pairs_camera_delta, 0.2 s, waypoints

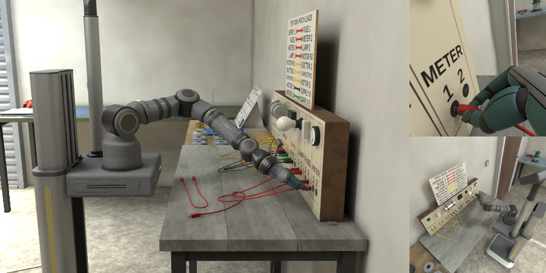R 309 158 1287, 84 54 7, -5 21 -98, 0, tips 14 31 104, 13 48 105, 4 34 54. Base. Camera 499, 0 -98 -21

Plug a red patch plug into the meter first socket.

position x=+11 y=-1 z=+3 rotation rx=+0.0 ry=-0.1 rz=-0.1 thumb thumb_x=+3 thumb_y=+30 thumb_z=-16 index index_x=+6 index_y=-29 index_z=-18 middle middle_x=+0 middle_y=+0 middle_z=+0 | base forward=+0 left=+0 turn_left=+0.0
